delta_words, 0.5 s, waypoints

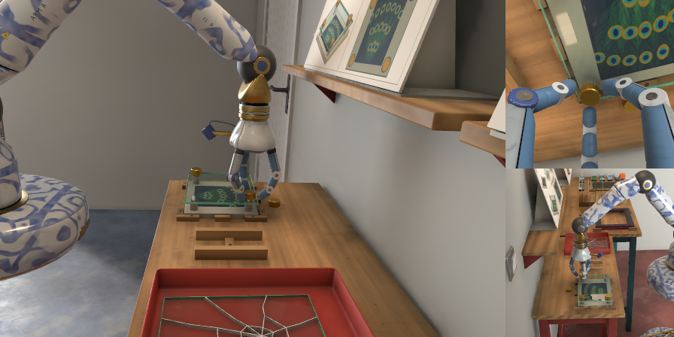R 10 287 794, 0 100 0, 64 0 77, 35, tips 0 -26 147, 22 12 146, -22 12 147. Base. Camera 342, 2 29 96, 100 -6 0

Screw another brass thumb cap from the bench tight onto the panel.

R down 1 ccw 67 close 1t500499500i500500500m501500500 B500500500
